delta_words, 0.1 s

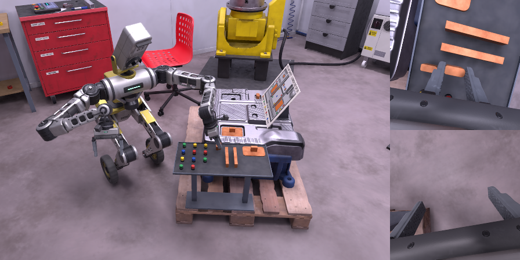R -418 892 1093, 4 89 -45, -100 0 -9, 110. L 126 953 1245, 37 93 -3, -5 -1 -100, 33. Base. Camera 1505, 0 57 82, 100 1 0

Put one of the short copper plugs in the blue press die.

R right 0 tipaway 0 L right 22 away 44 tipaway 0 close 33 B500500500
